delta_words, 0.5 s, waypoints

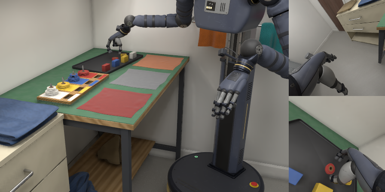R -181 539 2035, 0 100 0, -87 0 49, 54, tips 15 12 124, 23 81 125, 6 81 125, -10 40 66, -21 39 59. L 280 483 1062, 0 100 0, 71 0 70, 96, tips 15 12 123, 21 -106 124, 4 -106 125, -13 -107 122, -28 -104 102. Base. Camera 596, 0 38 93, 100 0 0

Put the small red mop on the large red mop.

R down 36 tipaway 0 open 1t500500500i500500500r500500500l500500500 L right 0 B500500500
